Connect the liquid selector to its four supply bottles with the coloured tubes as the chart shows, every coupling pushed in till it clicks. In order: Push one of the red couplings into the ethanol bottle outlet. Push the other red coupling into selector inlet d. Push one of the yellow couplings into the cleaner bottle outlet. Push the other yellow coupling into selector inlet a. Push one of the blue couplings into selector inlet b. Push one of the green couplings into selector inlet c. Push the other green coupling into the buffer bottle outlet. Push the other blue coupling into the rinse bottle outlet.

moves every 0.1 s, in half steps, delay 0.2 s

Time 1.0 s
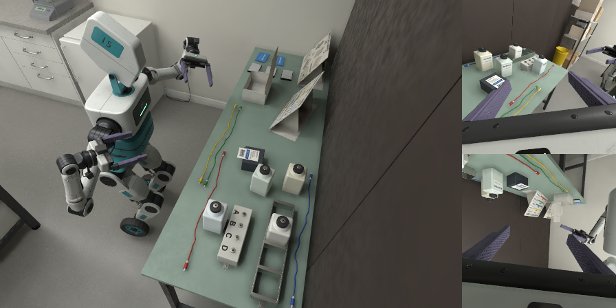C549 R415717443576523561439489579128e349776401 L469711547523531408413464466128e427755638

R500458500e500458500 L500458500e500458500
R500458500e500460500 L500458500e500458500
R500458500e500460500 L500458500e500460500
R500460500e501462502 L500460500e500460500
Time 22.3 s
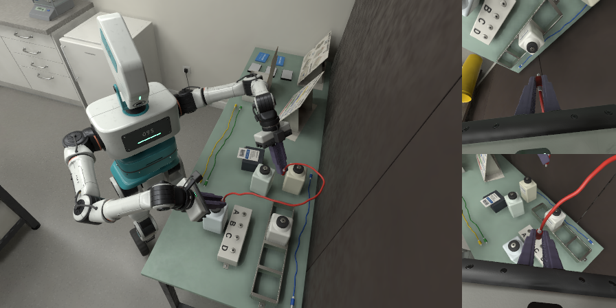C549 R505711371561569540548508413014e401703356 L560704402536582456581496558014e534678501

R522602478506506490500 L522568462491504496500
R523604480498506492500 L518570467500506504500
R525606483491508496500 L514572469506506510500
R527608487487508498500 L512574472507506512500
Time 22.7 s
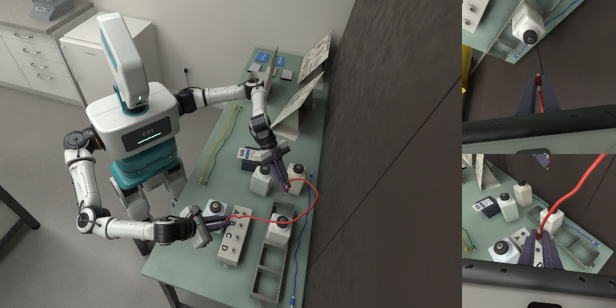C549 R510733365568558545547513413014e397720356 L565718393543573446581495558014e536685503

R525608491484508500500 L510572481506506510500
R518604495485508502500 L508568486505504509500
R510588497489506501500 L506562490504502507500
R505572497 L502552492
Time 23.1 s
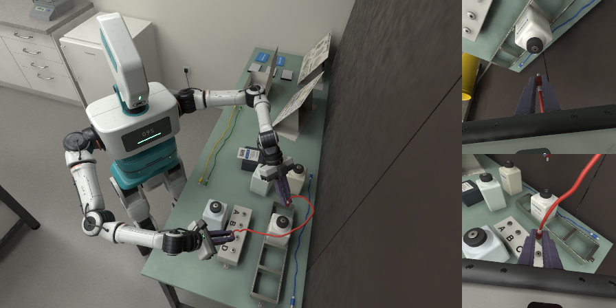C549 R516757362572560536542504410014e397730359 L568734387534578448584499554014e537690497

R502540499 L501530497
R500514500
R500498500498500501500
hold
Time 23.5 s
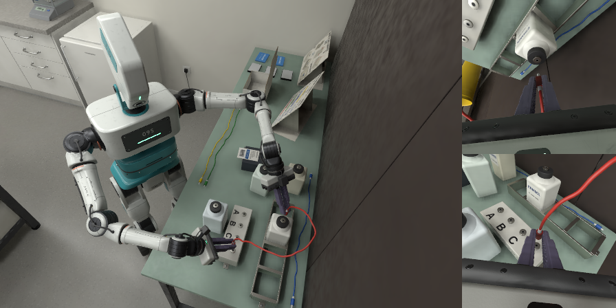C549 R517772362572562532540500408014e397735362 L569745385531580449585501553014e537694494

R500500500
hold
hold
hold
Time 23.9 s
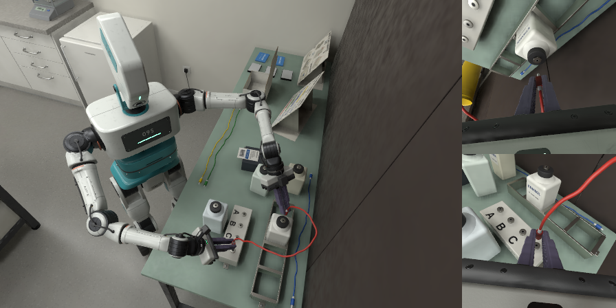C549 R517772362572562531540500408014e397735362 L569745385531580449585501553014e537694494

hold
hold
hold
hold
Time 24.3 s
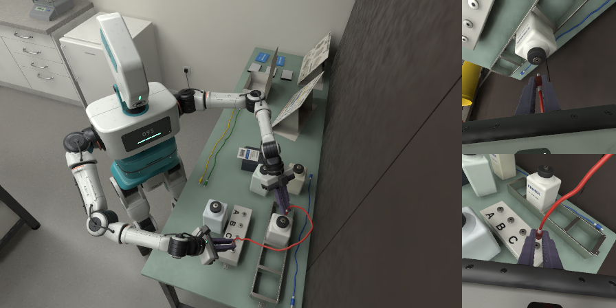C549 R517772362572562531540500408014e397735362 L569745385531580449585501553014e537694494

L500500500502500499500
hold
hold
hold
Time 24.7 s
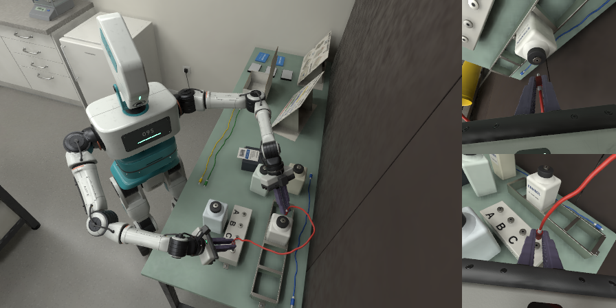C549 R517772362572562531540500408014e397735362 L569745386531580450585500553014e537694494

hold
hold
hold
hold
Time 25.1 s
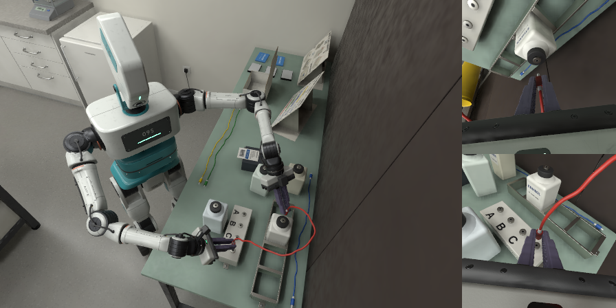C549 R517772362572562531540500408014e397735362 L569745386532581450585500553014e537694494

hold
hold
hold
hold
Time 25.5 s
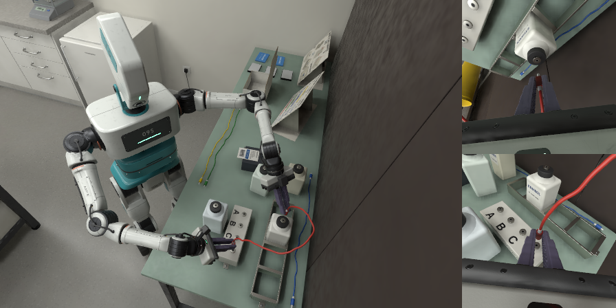C549 R517772362572562531540500408014e397735362 L569745385532581450585500553014e537694494

hold
hold
hold
hold
hold
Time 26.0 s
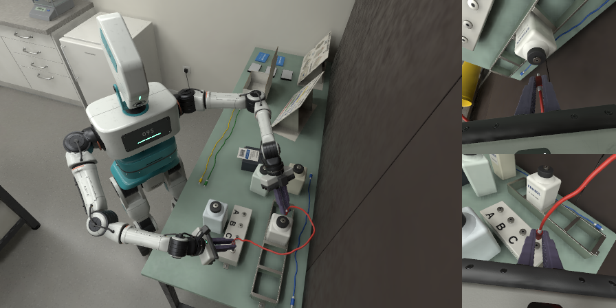C549 R517772362572562531540500408014e397735362 L569745385532581450585500553014e537694494

hold
R502516499
R503534501
R504542502
R504540502501500497500
R503524501
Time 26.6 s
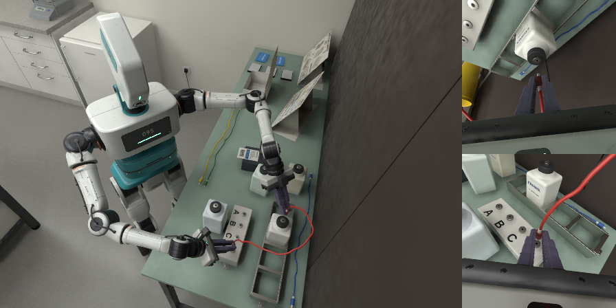C549 R518777362572562531540500408014e398736363 L569745385532581450585500553014e537694494

R500508500500502500500
hold
hold
hold
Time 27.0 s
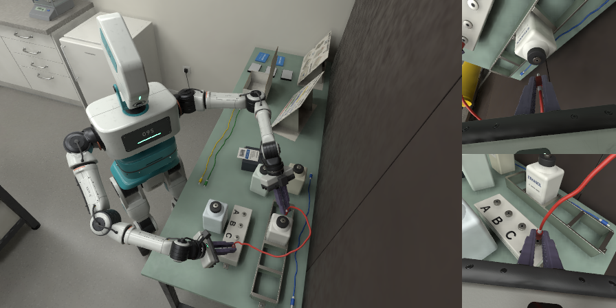C549 R518781362572561531540500408014e398739365 L569745385532581450585500553014e537694494

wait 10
R499504498
R496510498
R500510500
R503508501
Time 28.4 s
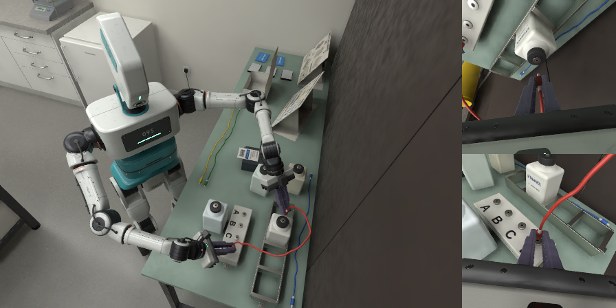C549 R518782362572562531540500408014e398739365 L569745385532581450585500553014e537694494

R504506502
R501510502
R498516501499498503500
R497520499
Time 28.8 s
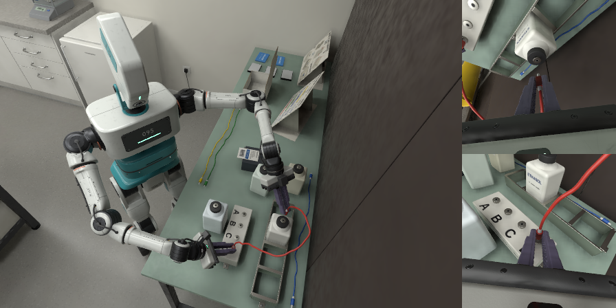C549 R518783362573561531540500408014e398740365 L568745386532580450585500553014e537694494

R497518499
hold
hold
hold
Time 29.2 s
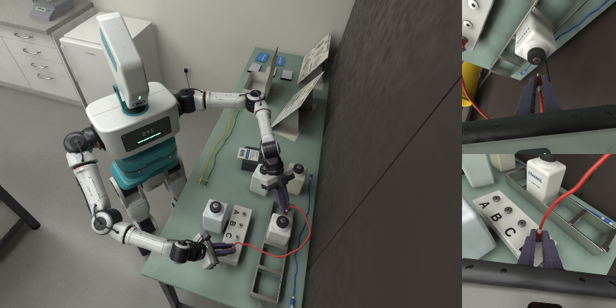C549 R518784362572561532540500409014e399740366 L568745386532580450585500553014e537694494

hold
R497516499
R493528499499500505500
R491542500499500507500
R488550500499498510500
R488546500
R488546500
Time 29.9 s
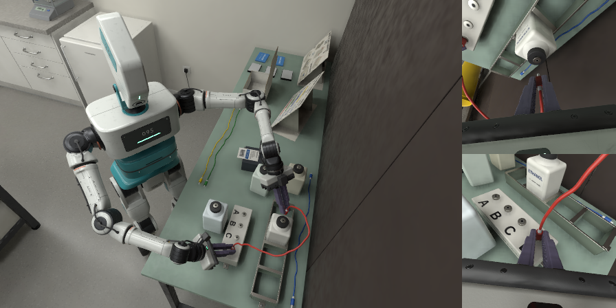C549 R518786362573561532540500409014e399740366 L568745386532580450585500553014e537694494

hold
R488546500
R489542501
R494522501499500507500
R498502501499500503500
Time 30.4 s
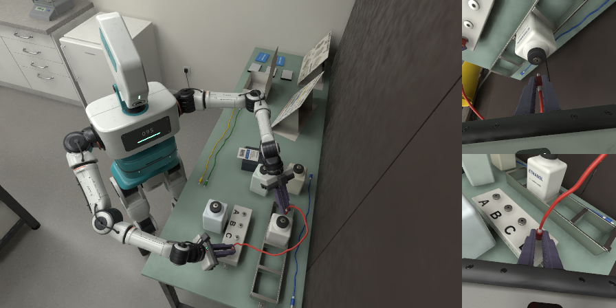C549 R518786362573560532541500409014e399741367 L568745386532580450585500553014e537694494

R499496503
hold
R501496502500500500500
Re501506506
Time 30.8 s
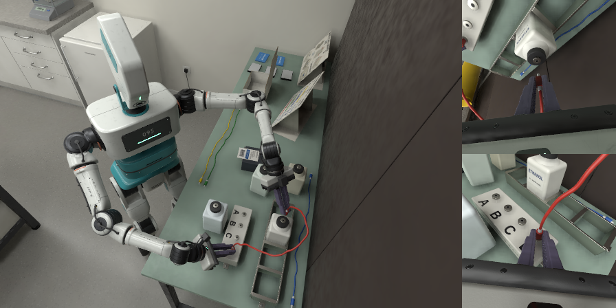C549 R518786362572561532541500409014e399741366 L569745385531581450585500553014e537694494

hold
hold
hold
hold
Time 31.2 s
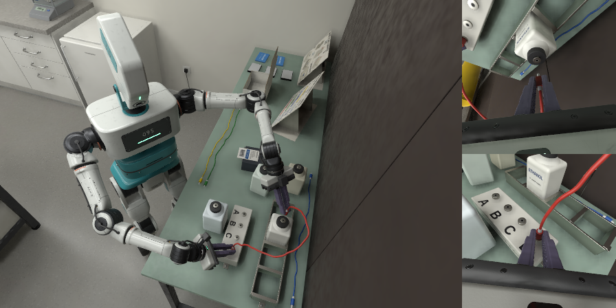C549 R518786362572562532540500409014e399741367 L569745385531581450585500553014e537694494

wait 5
L500516500497500499500
L500534500e501508506
L501542502497500499500e501510506
L501538502497500499500
L499524503
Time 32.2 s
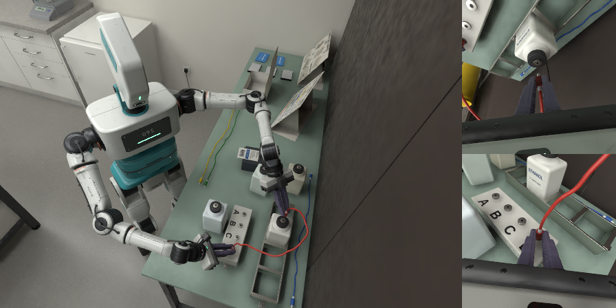C549 R518786362572562532541500409014e399741367 L569749385532580449585500553014e537695494

hold
hold
hold
hold
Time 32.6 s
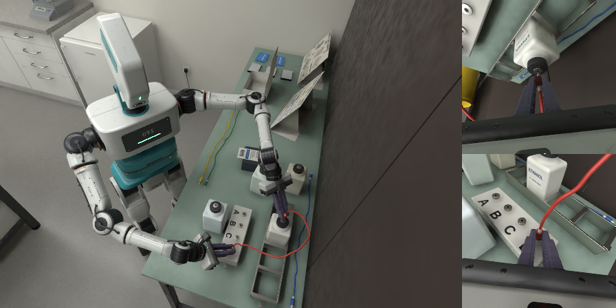C549 R518786362572562532541500409014e399741367 L569754385532579448585500553014e537697495

hold
hold
hold
hold
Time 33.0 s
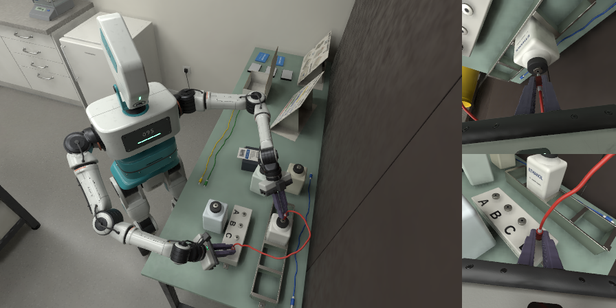C549 R518786362572562532541500409014e399741367 L569754386532579448585500553014e537697495

hold
hold
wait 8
L500506500
L500512500
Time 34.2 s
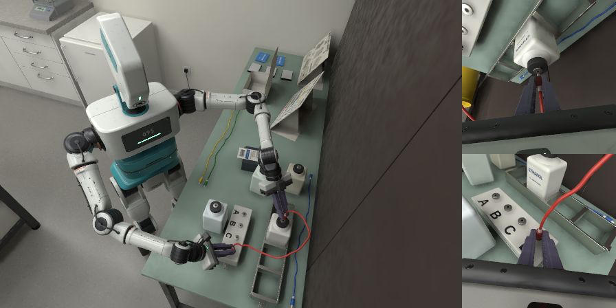C549 R518786362572562532541500409014e399741367 L569754385532579448585500553014e537697495

L500510500
L501506497
L501508497
L501510502
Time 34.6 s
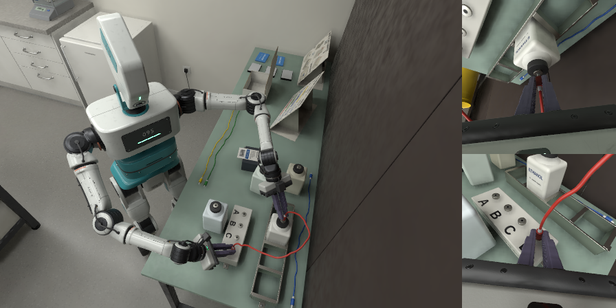C549 R518786362572562532541500409014e399741367 L569756385532579448585500553014e537697495

L500514504501498502500
L500518504
L500518504503500501500
hold
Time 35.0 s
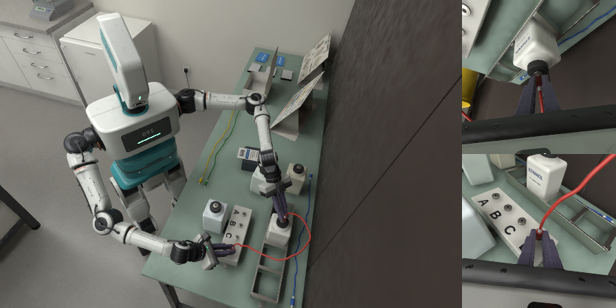C549 R518786362572562532540500409014e399741367 L569757385532579448584501554014e537698495

hold
hold
hold
L502528508506498503500
L503540510
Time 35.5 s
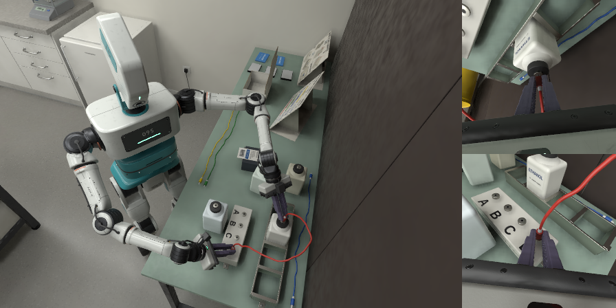C549 R518786362572562531540500409014e399741367 L569758385532579448585501553014e537698495

L504548511506498503500
L504552511509498504500
L504546511
hold
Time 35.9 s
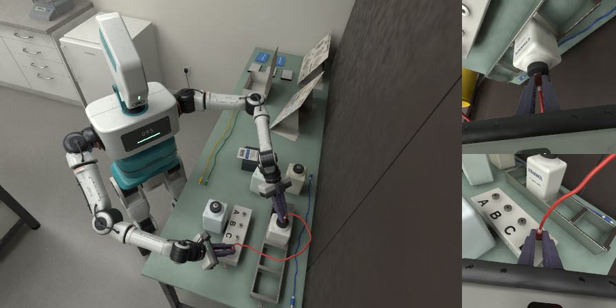C549 R518786362572562531540499408014e399741367 L569759385532579447584501554015e537699495

hold
L503540510
L503520505506500503500
L502498499501500502500
L502494499500500500500
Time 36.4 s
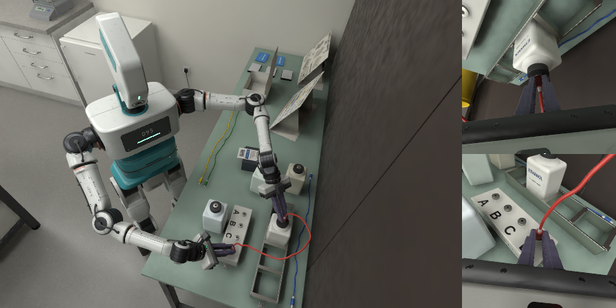C549 R518786362572562531540499408014e399741367 L569759385532579447584501554014e537699495

hold
hold
hold
hold
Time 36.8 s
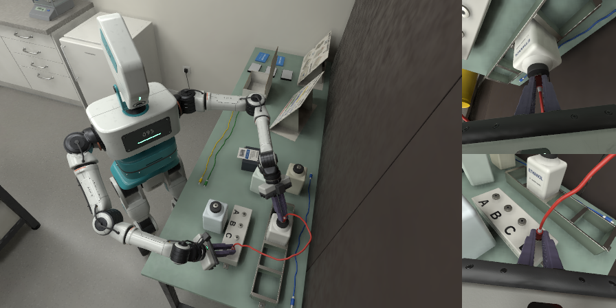C549 R518786362572562532541500409014e399741367 L569759385532579448584501554014e537699495

hold
R500500500500500500500 L498500501500500500500
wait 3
R500500500500500500522 L501498502500500500522
hold
hold
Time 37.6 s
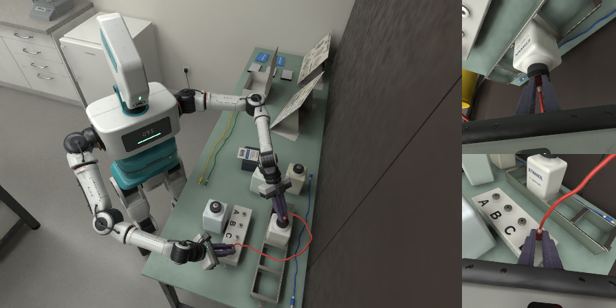C549 R518786362572562532541500409014e399741367 L569759385532579448584501554014e537699494

hold
hold
R497504499
hold
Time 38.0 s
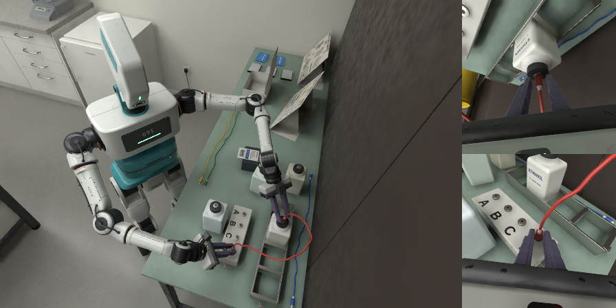C549 R518785362572562532541500409031e400741367 L569759385532579448584501554036e537699495

hold
R488490495501500497500 L493488508
R460464482 L480450530499500498500
R435442470495500496500 L470420545493494504500
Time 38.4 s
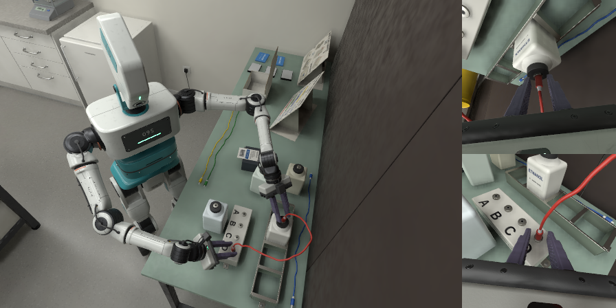C549 R518786362572562532541500409036e399741367 L569759385532579448584501554036e537699495

R425428462480496493500 L468416546482482517500
R431428459466492489500 L472428536472472527500
R441428458457490485500 L476442527470468533500
R449434460451490487500 L479452519471468537500
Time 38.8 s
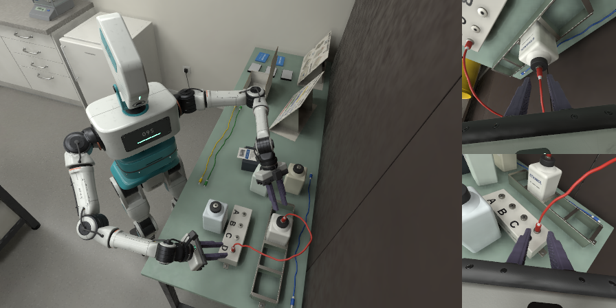C549 R506775356574561528541492409036e385740360 L563745393532577444581509558036e537696505

R456440463448490490500 L482456513471468537500
R462444466448490493500 L482460508473470538500
R465446467449492495500 L480462497474470540500
R468448468449492499500 L480466489475470542500
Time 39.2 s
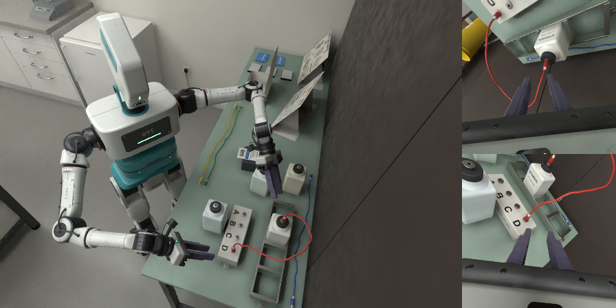C549 R494760347578561511545457422036e370735354 L559734398527571435558542570036e535696516

R467450470448492502500 L479472484477470541500
R466452473447492505500 L478476485480470541500e499496503
R463456475448492509500 L475476489481470543500e499494505
R460456479448492514500 L475472493481470543500e499498505
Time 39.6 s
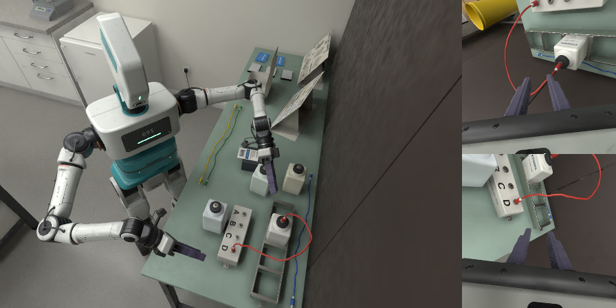C549 R487748340580560492548429448036e361728352 L554726396523565427524569569036e535697519

R459458484449492515500 L477474497483470542500e499500505
R456460488450492517500 L478476498484468544500e499498505
R453462490452492521500 L478474498484468544500e499498505
R452462493454494524500 L481474499485468543500e499498503
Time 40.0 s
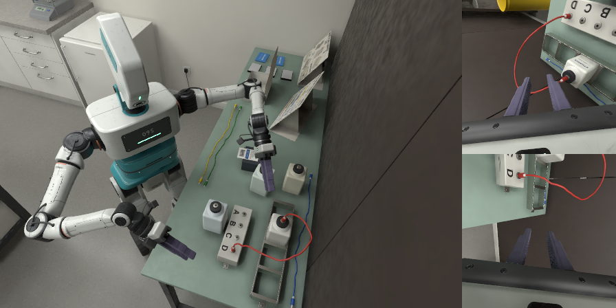C549 R478738335576559472556419482036e356721350 L549720394520561423485580559036e534696520

R454462496455494526500 L481474499485468543500e499494498
R456458495456494527500 L483474498485468543500
R459452493458494531500 L485472497486468545500
R465446490460494534500 L485472497488468544500
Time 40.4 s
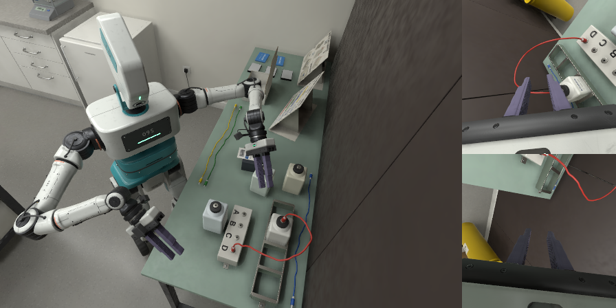C549 R468730334568558455569429514036e352714349 L545715394519558421446574540036e534695520

R472440488461494536500 L485470495487466542500
R470436485463494540500 L485470495487466542500
R464432481465496540500 L485468495486466545500
R458438478469496538500 L484466493485466543500
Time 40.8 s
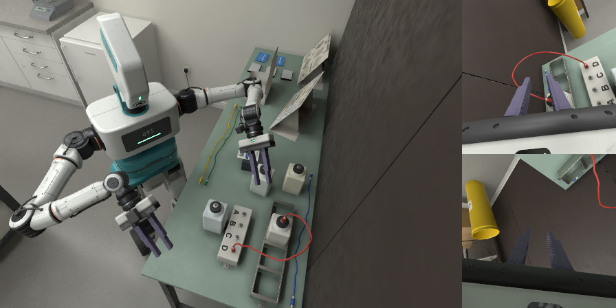C549 R460718331557556439582456537036e355705348 L541708393521556420418554516036e535694519

R451462479475496537500 L481468495487466542500
R454482480482498529500 L477480497487466542500
R475492489490500515500 L475506500487468542500
L480522505488472535500e499502507
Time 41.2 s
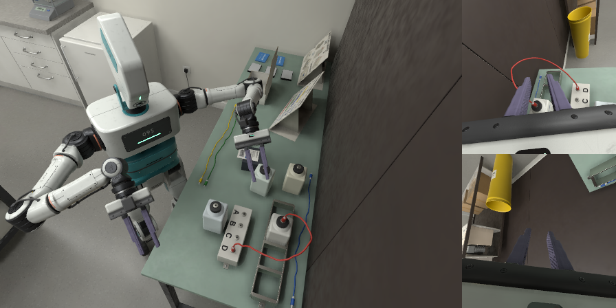C549 R451706327543555428588492547036e357695348 L538701392524554420404525488036e535692515

L491516505492484518500
hold
hold
hold
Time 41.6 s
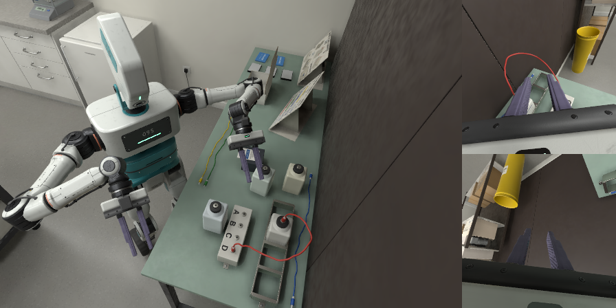C549 R448705326539554426588500547036e356694348 L534703393527553420405500469036e535692515

L500502500 B496500498
B488500494
B478500490
B469500485
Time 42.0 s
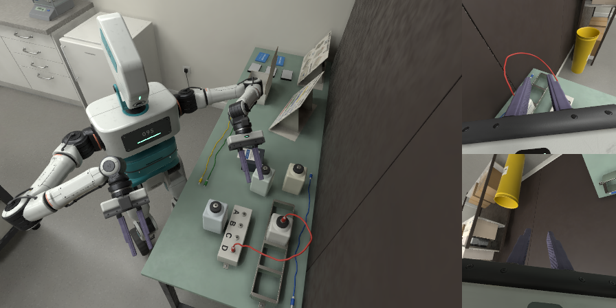C549 R447705326539554426588500547036e356694348 L533704392526553420405500469036e535692516

B460501480
B453501477
R497498502 L498498501 B446501474
B441502471
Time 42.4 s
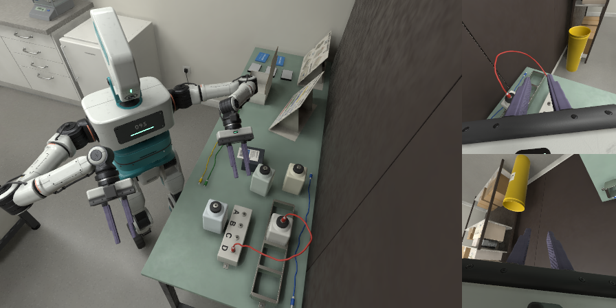C549 R430705336535554424591500542036e343694361 L520704398522553418403500474036e529692520

B437502468
B434502467
B432502467
L498498501 B432502467
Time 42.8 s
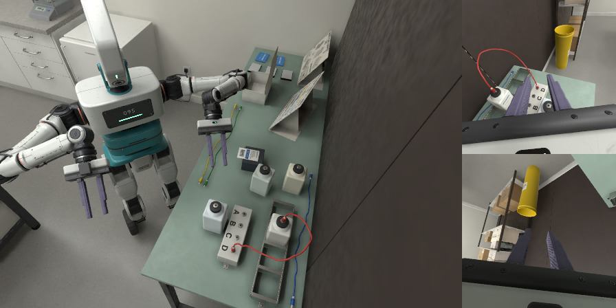C549 R406705353529554421594500535036e318694388 L500704408515553417402500482036e518692529

B434502468
B437502469
B442502471
B447501473
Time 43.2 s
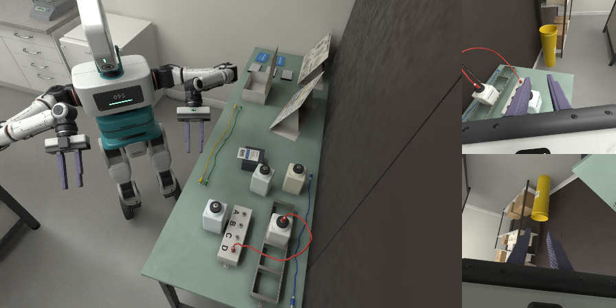C549 R373705381520554418597500524036e293694421 L473703425506553416400500493036e506692542

B453501477
B461501481
L502502499 B470501485
R503502498 L503504498 B479500489
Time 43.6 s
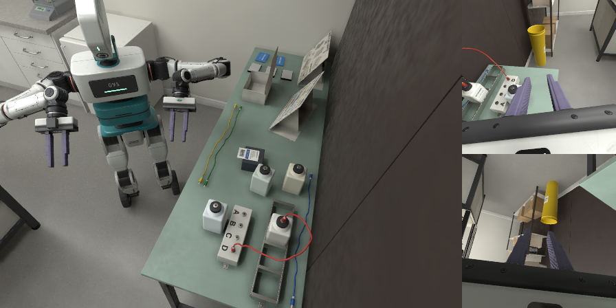C549 R353705402514554417599500516036e275694450 L456703438500553415400500501036e497692553

B489500494
B497500500
B500500508
B500500518
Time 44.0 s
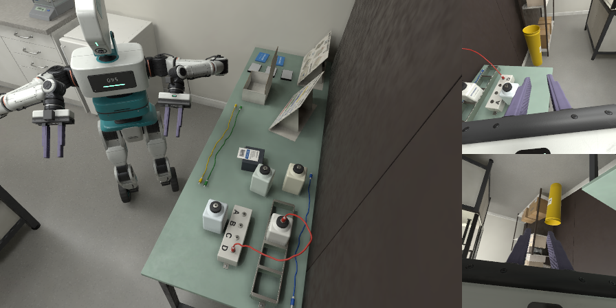C549 R346704410511554416599500513036e268694463 L450703443497553415400500503036e494692558

B500500528
R503498501 L502498503 B500500536
B499500545
R502500499500498500500 L503500501 B499500553
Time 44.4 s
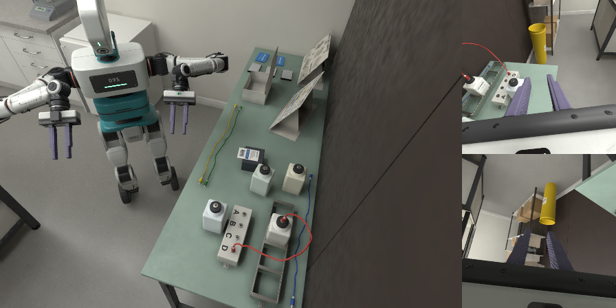C549 R356705410517554417598500520036e274694458 L458704449503553415400500497036e494692564

R501500502 B500500560
R501500502 B500500565
B500500570
L501500502 B500500575
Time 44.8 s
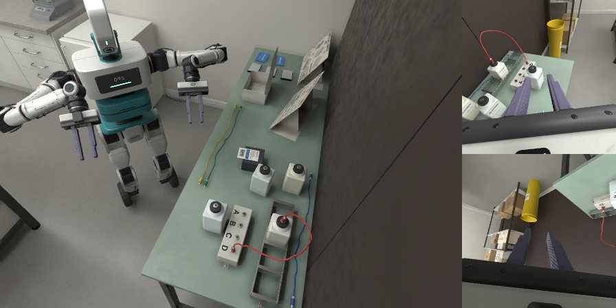C549 R382705412531554422593500537036e291694446 L476703468517553417402500480036e492692587

B500500578
B500500579
B500500579
R500500500 B500500579
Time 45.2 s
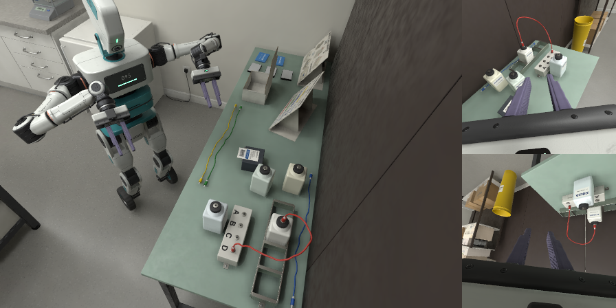C549 R416705422548554431582500557036e319694434 L494703498535553423409500458036e483692617

B500500577
B500500574
B500500569
B500500564
